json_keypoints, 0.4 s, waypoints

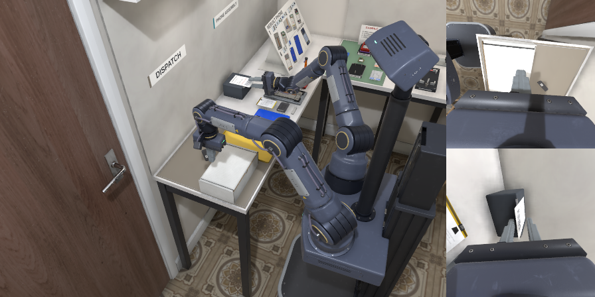R 608 -556 82, 98 -7 -17, 17 -1 98, 26. L 537 74 164, 0 0 -100, 100 -6 0, 0. Base. Camera 60 906 1137, 33 -64 -70, -92 -39 -7
{"right": {"points": [489.7, -547.8, 103.2, 603.6, -556.2, 59.7, 611.6, -556.7, 105.2]}, "left": {"points": [537.6, 73.6, 283.7, 547.4, 73.1, 163.7, 527.5, 74.3, 163.7]}, "base": [0.0, 0.0, 0.000]}

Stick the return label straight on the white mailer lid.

{"right": {"points": [489.6, -547.7, 102.6, 604.6, -556.1, 65.2, 610.3, -556.5, 98.0]}, "left": {"points": [537.5, 73.6, 283.6, 547.5, 73.0, 163.6, 527.5, 74.3, 163.6]}, "base": [0.1, 0.1, 0.001]}
